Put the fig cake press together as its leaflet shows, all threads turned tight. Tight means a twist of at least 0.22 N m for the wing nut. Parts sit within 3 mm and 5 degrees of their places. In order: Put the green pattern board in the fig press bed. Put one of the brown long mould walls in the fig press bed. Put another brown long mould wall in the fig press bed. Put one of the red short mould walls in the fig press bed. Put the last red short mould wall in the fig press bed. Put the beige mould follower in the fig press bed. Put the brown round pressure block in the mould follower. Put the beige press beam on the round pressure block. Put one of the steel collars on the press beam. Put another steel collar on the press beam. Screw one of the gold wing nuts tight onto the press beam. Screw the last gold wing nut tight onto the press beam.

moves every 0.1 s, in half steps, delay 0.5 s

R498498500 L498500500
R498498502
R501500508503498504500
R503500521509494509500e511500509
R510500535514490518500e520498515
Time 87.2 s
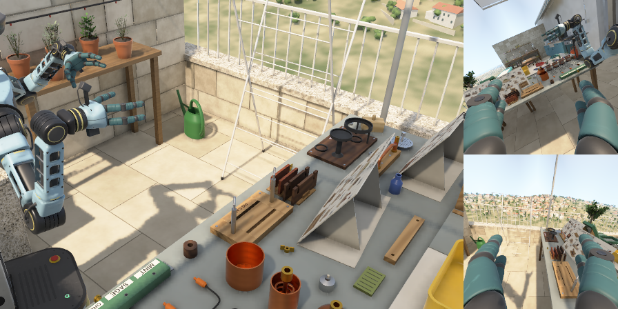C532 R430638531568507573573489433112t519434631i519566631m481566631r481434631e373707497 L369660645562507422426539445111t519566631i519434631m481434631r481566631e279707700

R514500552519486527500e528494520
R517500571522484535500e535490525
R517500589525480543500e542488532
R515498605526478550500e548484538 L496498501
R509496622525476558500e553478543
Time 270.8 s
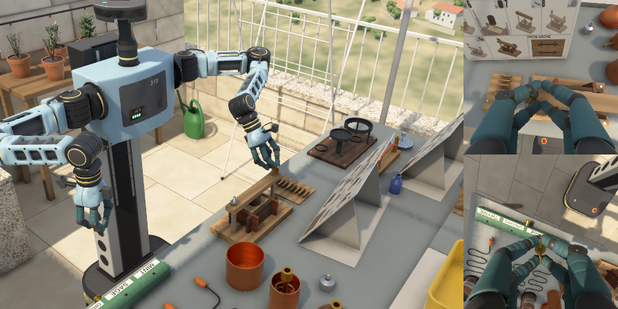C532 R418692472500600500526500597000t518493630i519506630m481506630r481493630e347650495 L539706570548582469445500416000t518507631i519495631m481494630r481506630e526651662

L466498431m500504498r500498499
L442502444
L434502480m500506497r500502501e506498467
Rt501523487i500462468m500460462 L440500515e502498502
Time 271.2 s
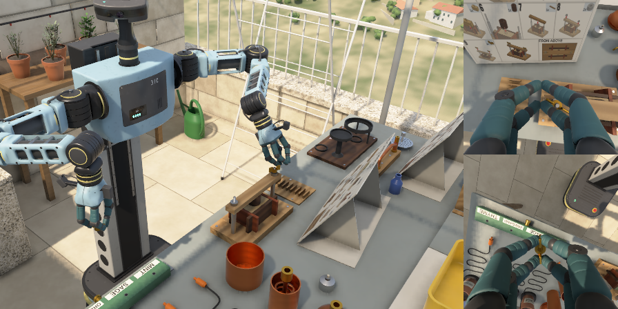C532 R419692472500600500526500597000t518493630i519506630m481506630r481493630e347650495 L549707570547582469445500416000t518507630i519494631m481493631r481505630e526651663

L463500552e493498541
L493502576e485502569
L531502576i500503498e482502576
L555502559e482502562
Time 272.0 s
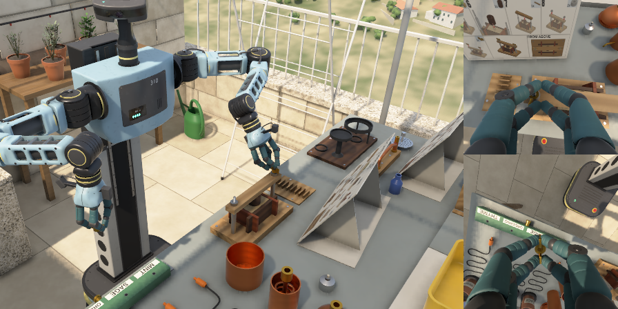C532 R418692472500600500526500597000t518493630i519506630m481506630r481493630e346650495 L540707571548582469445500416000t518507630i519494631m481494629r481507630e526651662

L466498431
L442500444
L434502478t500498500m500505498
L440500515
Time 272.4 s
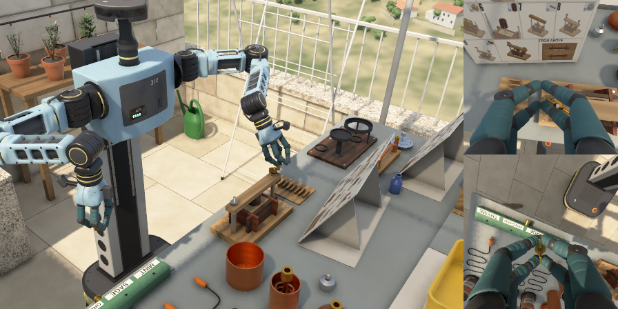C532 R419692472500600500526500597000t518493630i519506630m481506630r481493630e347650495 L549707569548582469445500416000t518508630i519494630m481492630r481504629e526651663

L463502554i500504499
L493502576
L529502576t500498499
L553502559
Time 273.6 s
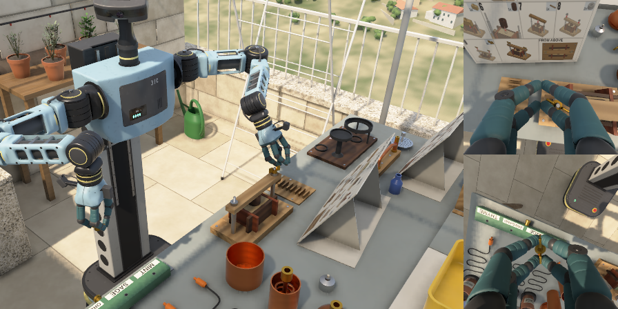C532 R419692472500600500526500597000t518493630i519506630m481506630r481493630e347650495 L549707570547582469445500416000t518507630i519494631m481493630r481505629e526651663

L455500537
L474502547
L492502535r500498499
L499502520
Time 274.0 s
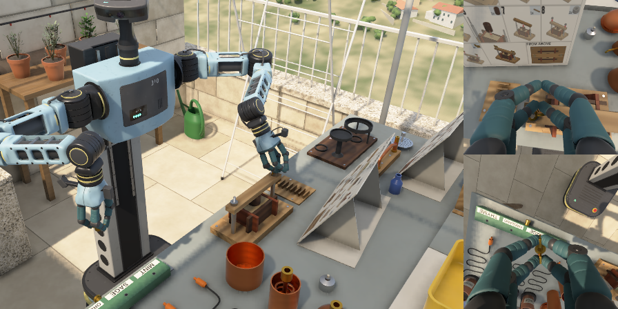C532 R419692471500600500526500597000t518493630i519506630m481506630r481493630e347650495 L542707560548582469445500416000t518507630i519494631m481490631r481505629e529651653

hold
hold
hold
L500492498t500499499i500503498
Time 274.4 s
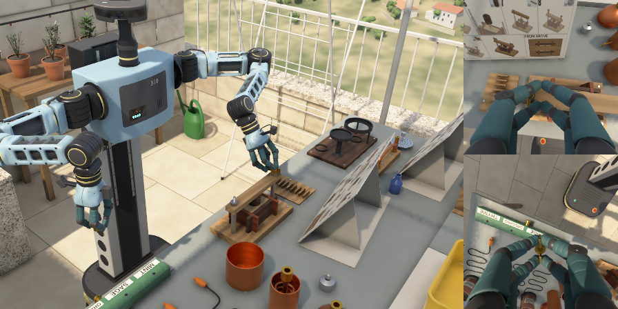C532 R418692472500600500526500597000t518493630i519506630m481506630r481493630e347650495 L536707566548582469445500416000t518507630i519494631m481494629r481507630e528651657

L501484494502500502500t500502500i500498499m500495501r500502500
L507482495512508514500t500509501i500490501m500487502r500510501
L514488502527516530500t500513501i500484501m500483502r500515501
L521494511542526548500
L524496515551532559500m500486501
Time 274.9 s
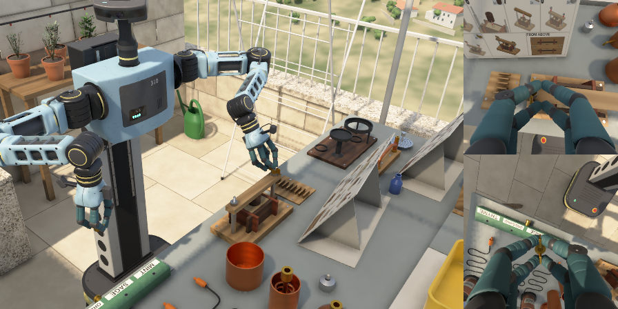C532 R418692471500600500526500597000t518493630i519506630m481506630r481493630e347650495 L536707567548582469446500416000t518508630i519494631m481495629r481508630e528651658

L524498515547532558500i500497500m500487502r500503500
L519498510536528549500m500492501
L509498505520516531500m500500501r500499500
L501496504510508513500m500503500
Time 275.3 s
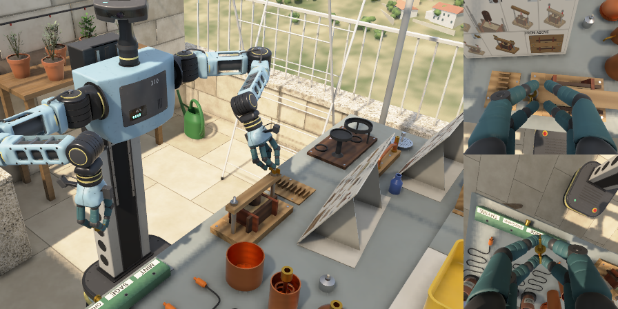C532 R418692471500600500526500597000t518493630i519506630m481506630r481493630e347650495 L538705566537590475441502419017t518517631i519484631m481487630r481517631e528649655

Lt500499500
Lm500502500r500499500
L500500502i500501500m500502500
L500502502t500495500i500506500m500506500r500495500
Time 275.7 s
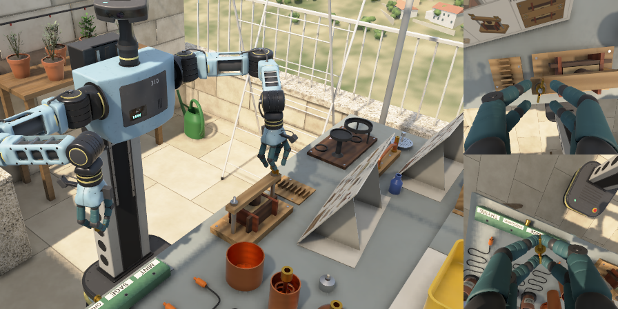C532 R419692471500600500526500597000t518493630i519506630m481506630r481493630e347650495 L541705569503600498427501432026t518521631i519479631m481475631r481522631e529648645

L500512500498508500500t500495500
L498520500498518500500t500495500i500506500m500506500r500495500
L498526502500524500500t500495500i500506500m500506500r500495500
L498526502500526500500t500495500i500506500m500506500r500495500
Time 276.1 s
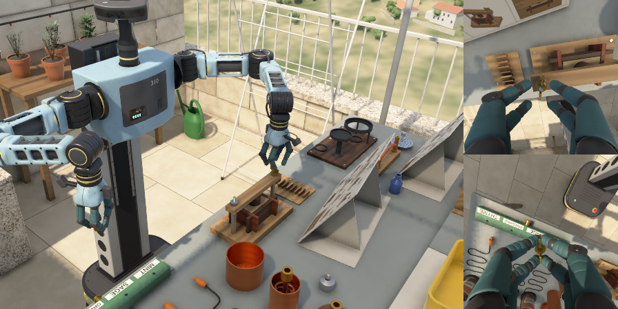C532 R418692472500600500526500597000t518493630i519506630m481506630r481493630e347650495 L541705569500600500426500433025t518520631i519479631m481478631r481521631e529648644

L500520502500518500500t500495500i500506500m500506500r500495500
Lt500495500i500506500m500506500r500495500
Lt500495500i500506500m500506500r500495500
L498500504500502500500t500495500i500505500m500506500r500495500
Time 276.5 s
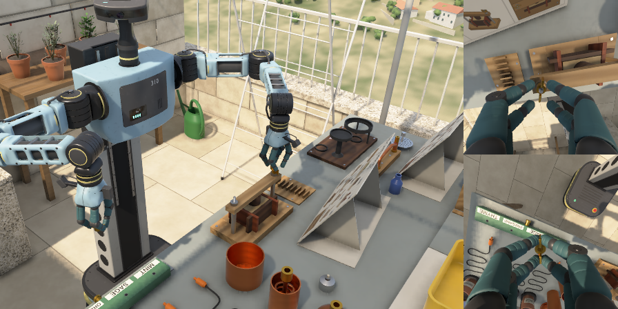C532 R419692471500600500526500597000t518493630i519506630m481506630r481493630e347650495 L541708568500600500420500440012t518514631i519486631m481485631r481516631e529649644

L498500504500508500500t500500499i500500499m500501499r500495500
L498502502500516500500t500493497i500511495m500510495r500492496
L500502502500526500500t500482490i500528483m500527484r500476486
L500500504498536500500t500473483i500540469m500538470r500463471e500496498
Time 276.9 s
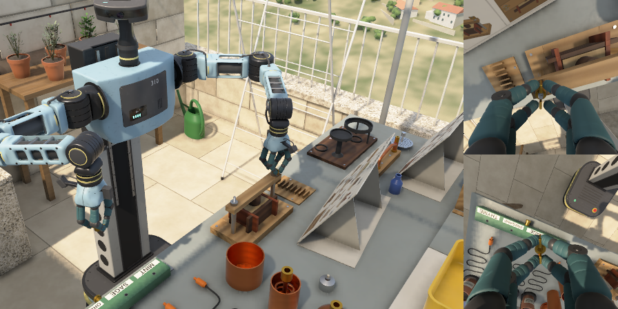C532 R419692471500600500526500597000t518493630i519506630m481506630r481493630e347650495 L541710568500600500416500446002t518509631i519491632m481491631r481511631e529650644

L500500504498548500500t500472481i500543463m500540466r500460467
L500498502500560500500m500539467
L500498502500568500500t500473482
L498498502500572500500
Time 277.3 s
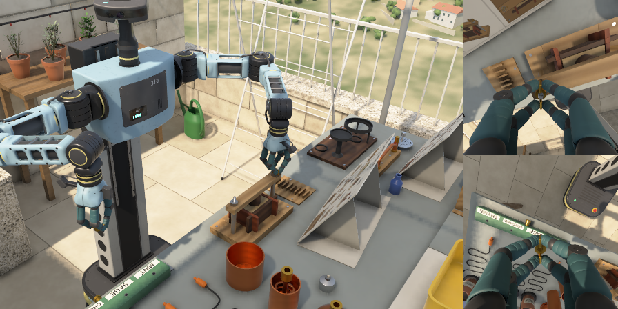C532 R419692471500600500526500597000t518493630i519506630m481506630r481493630e347650495 L541711568500600500413500451000t518507631i519491632m481493631r481509631e529650644

L498498502500574500500i500542464r500460467
L498498504500574500500
L500498504500574500500
L500498504500570500500
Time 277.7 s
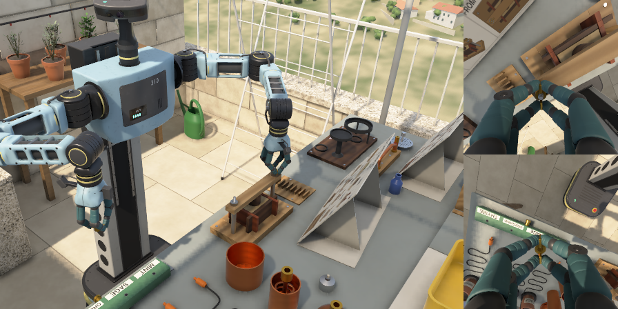C532 R419692471500600500526500597000t518493630i519506630m481506630r481493630e347650495 L541711568500600500402500479000t519506630i519493631m481495630r481508631e529650644

L500498504500558500500
L500498504500494500500
Lt500475483m500537469r500460466
hold
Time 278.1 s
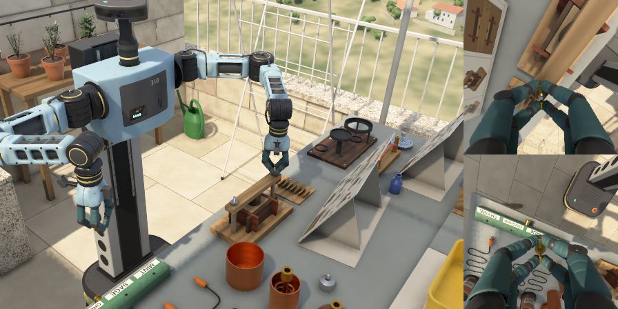C532 R419692471500600500526500597000t518493630i519506630m481506630r481493630e347650495 L541711568500600500403500523000t519505630i519492631m481495630r481508631e529650644

Lt500473482m500539467
hold
Lt500478486i500536473m500533475r500467475
Lt500491496i500515492m500514493r500486493
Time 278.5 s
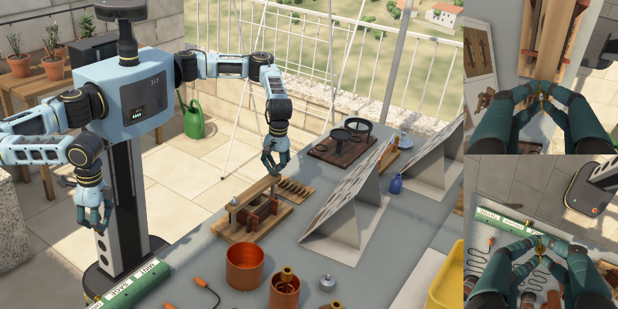C532 R419692471500600500526500597000t518493630i519506630m481506630r481493630e346650495 L541711568500600500409500541000t519506630i519493631m481495631r481508631e529650644

Lt500501500i500499500m500499500r500501500
Lt500503500i500497500m500497500r500503500
Lt500505500i500496500m500496500r500505500
L500500502t500510500i500490499m500489499r500510500
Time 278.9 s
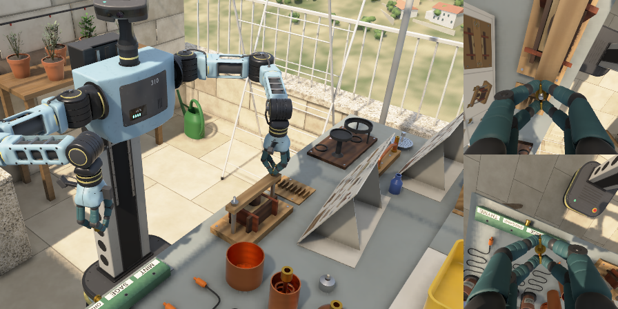C532 R419692471500600500526500597000t518493630i519506630m481506630r481493630e347650495 L541711568500600500407500536000t519506630i519493631m481495631r481508630e529650644

Lr500508500
Li500494499m500493500r500505500
Li500498500
hold
R501498504500498500500 L498496504
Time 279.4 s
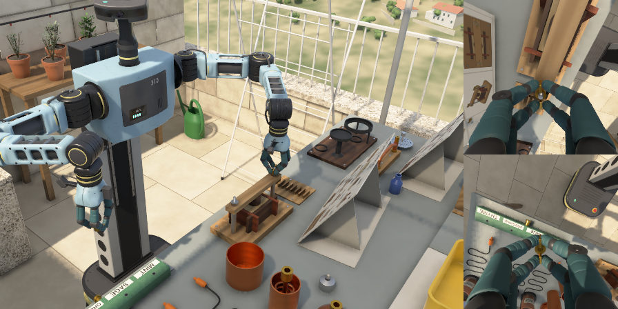C532 R419692471500600500526500597000t518493630i519506630m481506630r481493630e347650495 L541711569500600500406500535008t519512631i519488631m481489631r481513631e529650644

R522500517500484500500 L500474504498498500500
R548500532500466500500 L501448508498492498500
R574502550500442500500 L508432533492470487500
R588502557500426500500 L516434563483444474500
R591502562500416500500 L524444586474424467500
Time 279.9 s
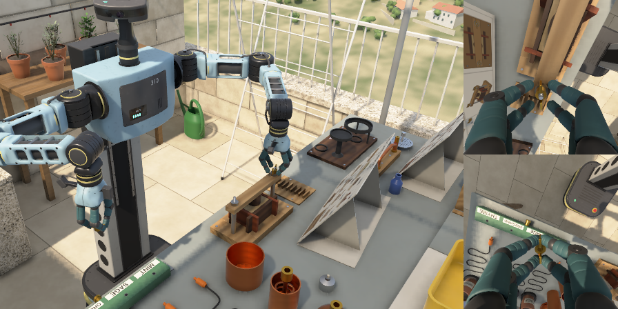C532 R419692472500600500526500597000t518493630i519506630m481506630r481493630e347650495 L541711568500600500406500535020t519518631i519482631m481482631r481518631e529650644

R589500562500414498500 L525456594468414466500
R584502557500412498500 L524466596467410474500
R580502552500412498500 L525472592466408480500
R577504548500412498500e581496484 L527476592464406483500
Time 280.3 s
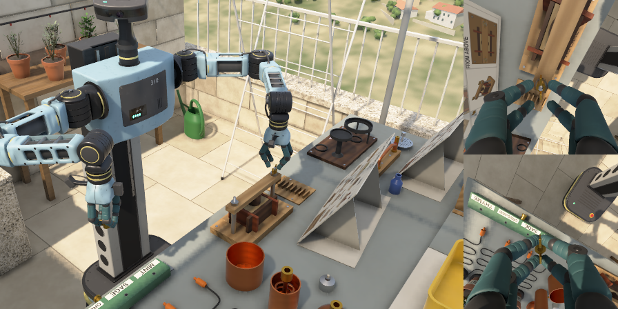C532 R427693477500600500503500600000t518493630i519506630m481506630r481493630e355650490 L542702571505600498403505525020t519518631i519482631m481482631r481518631e529647651

R575502548500412498500 L527478594462408485500
R571502547500412500500 L528482600459410487500
R569502547500412500500 L528486602457416487500
R569502547500412498500 L525500590463432489500
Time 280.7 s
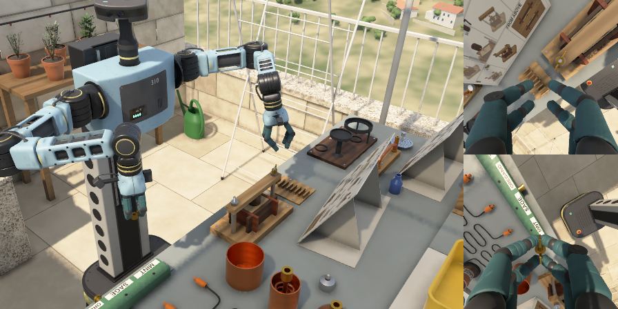C532 R443693487499600500452500588000t518493630i519506630m481506630r481493630e370651484 L547694587528595487407524472020t519518631i519482631m481482631r481518631e523647672

R569502547500412498500 L518512569469450490500
R569502545500412498500 L509516539483470494500
R569504545500412498500 L504508517492486497500
R571504545500412498500 L500502504
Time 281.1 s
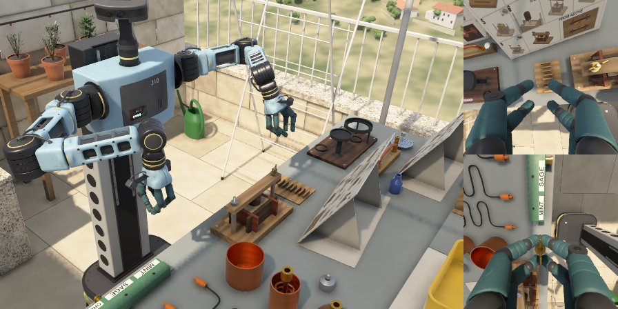C532 R456694495499600500414499551000t518493630i519506630m481506630r481493630e384650482 L552691604544589485439518423020t519518631i519482631m481482631r481518631e512650689

R571504545500412498500
R573502547500412498500
R574504550500412498500
R578506550498412498500
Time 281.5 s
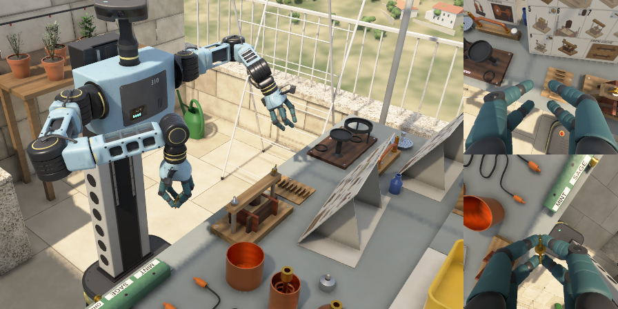C532 R469695503499600500400499499000t518493630i519506630m481506630r481493630e398651483 L556692615553583485465505407020t519518631i519482631m481482631r481518631e504651696

R582508553498412498500
R588512555500412498500
R590518558500414498500
R574530550500430498500
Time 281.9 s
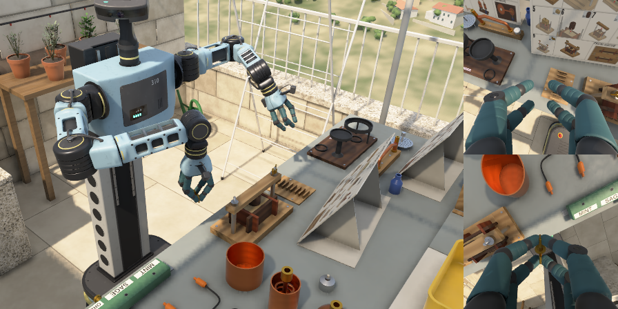C532 R484696512499600500418499442000t518493630i519506630m481506630r481493630e412651488 L556692615553583485465505406020t519518631i519482631m481482631r481518631e504651696

R554538537500448498500
R528532520500470498500
R511518507
hold
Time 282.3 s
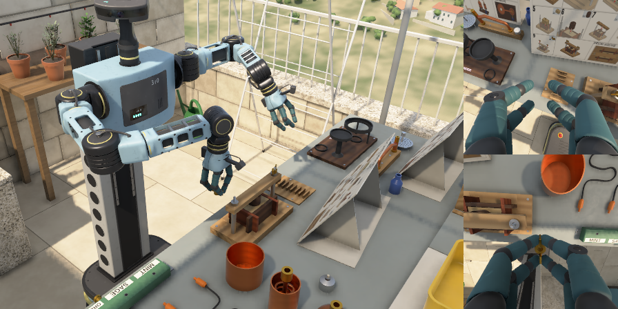C532 R497697521499600500453499412000t518493630i519506630m481506630r481493630e428651496 L556692615553583485465505406020t519518631i519482631m481482631r481518631e504651696

hold
hold
hold
hold
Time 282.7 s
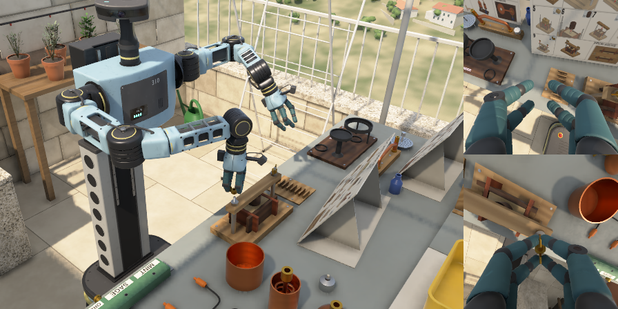C532 R507703527499600500482499402000t518493630i519506630m481506630r481493630e435653502 L556693615553583485465505406020t519518631i519482631m481482631r481518631e504651696

hold
L496498498
hold
hold
hold
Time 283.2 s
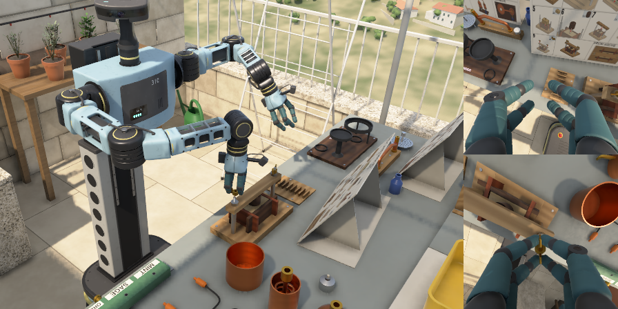C532 R507704527500600500482500402000t518493630i519506630m481506630r481493630e435653502 L556693615553583485465505406020t519518631i519482631m481482631r481518631e504651696

R496500498
R494504497500498500500
R494508497500496500500
R496512498
R496514498
R496514500
R496512500
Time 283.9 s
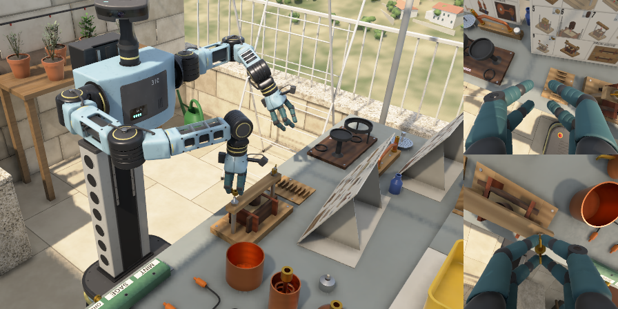C532 R507704527500600500482500402000t518493630i519506630m481506630r481493630e434653502 L556693615553583485465505406020t519518631i519482631m481482631r481518631e504651696

R496512500
R498512500
R498514500
R498510500500524498500
